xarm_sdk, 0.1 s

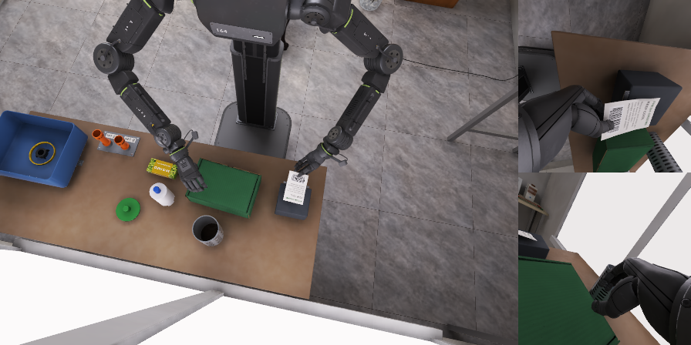R 544 -60 910, 23 41 -89, 76 50 42, 26, tips 13 20 104, 17 58 105, 3 59 105, -10 59 102, -23 61 92. L 427 277 856, 73 -67 -12, 16 -1 99, 0, tips 13 -33 104, 18 -44 105, 3 -41 106, -11 -38 102, -23 -40 92. Base. Camera 815 193 1935, -32 -6 -94, -20 98 1
right.set_servo_cartesian([544.4, -60.1, 909.5, 154.4, -11.1, 128.5])
right.set_gripper_position(272)
right.move_thumb(12.7, 20.2, 104.4)
right.move_index(17.4, 58.4, 105.4)
right.move_middle(3.2, 58.9, 105.0)
right.move_ring(-10.3, 59.1, 101.8)
right.move_little(-23.1, 61.3, 91.9)
left.set_servo_cartesian([427.2, 276.9, 855.6, 97.1, 5.7, 48.3])
left.set_gripper_position(0)
left.move_thumb(13.0, -33.1, 104.3)
left.move_index(17.8, -44.1, 104.7)
left.move_middle(3.3, -41.4, 105.5)
left.move_ring(-10.8, -38.2, 102.2)
left.move_little(-22.6, -40.1, 91.8)
base.move(0.0, 0.0, 0.0)

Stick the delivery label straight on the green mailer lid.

right.set_servo_cartesian([544.0, -60.2, 909.7, 154.4, -11.1, 128.5])
right.move_thumb(12.8, 20.0, 104.5)
right.move_index(18.2, 58.5, 105.5)
right.move_middle(3.2, 59.1, 105.1)
right.move_ring(-10.2, 58.8, 101.9)
right.move_little(-23.0, 60.8, 91.9)
left.set_servo_cartesian([426.9, 258.3, 906.0, 96.9, 5.7, 48.1])
left.move_thumb(13.0, -37.7, 103.3)
left.move_index(17.6, -41.0, 103.7)
left.move_middle(3.6, -38.5, 104.7)
left.move_ring(-10.7, -38.8, 102.0)
left.move_little(-22.6, -40.0, 91.8)
base.move(-0.1, 0.0, 0.0)
